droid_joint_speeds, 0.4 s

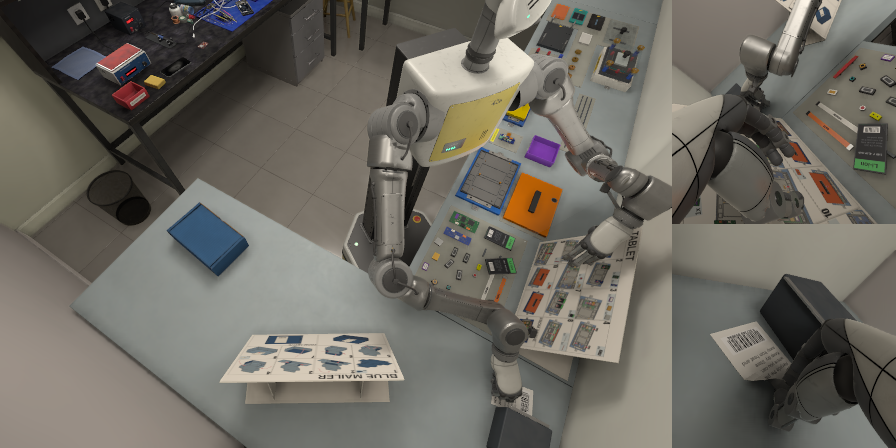R joints 46 30 -68 78 11 -69 90, 742 -160 6, 9 -3 -100, 94 -33 10, 0, tips 19 47 123, 19 60 124, 7 47 74, -11 43 66. L joints 26 39 -16 130 69 -93 -9, 520 181 203, -2 1 -100, -37 93 1, 38, tips 14 -24 134, 26 -77 136, 7 -77 135, -11 -43 72. Torso joints 810. Base. Camera 594 -622 1092, -44 20 -87, 41 91 0

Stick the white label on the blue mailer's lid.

[0.00, 0.02, -0.01, 0.02, -0.02, 0.03, -0.03, 1.00, 0.000, 0.000, -0.002, 0.000, 0.000, 0.000, 0.000, 0.000, -0.009, 0.000, 0.005, -0.012, 0.00, 0.00, 0.00, 0.00, 0.00, 0.00, 0.00, 0.63, 0.000, 0.000, 0.000, 0.000, 0.000, 0.000, 0.000, 0.000, 0.000, 0.000, 0.000, 0.000, 0.000, 0.000, 0.000, 0.000]
